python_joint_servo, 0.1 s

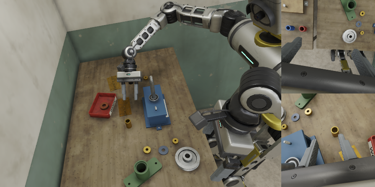R joints 92 51 -109 84 -46 43 -62, 541 -171 916, 22 67 -71, 95 -32 -1, 44. L joints -12 119 40 109 -60 88 -160, 387 310 1168, 27 -7 -96, -26 -96 0, 110. Torso joints 390. Base. Camera 542 541 1648, -5 -70 -71, -97 21 -14
right.servo_j([1.610, 0.893, -1.899, 1.470, -0.798, 0.757, -1.081])
right.gripper.move(0.044)
left.servo_j([-0.210, 2.079, 0.700, 1.894, -1.039, 1.531, -2.788])
left.gripper.move(0.110)
torso.move(0.390)
base.move(0.000, 0.000, 0.000)

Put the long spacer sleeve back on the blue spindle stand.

right.servo_j([1.536, 0.754, -1.898, 1.359, -0.812, 0.661, -1.051])
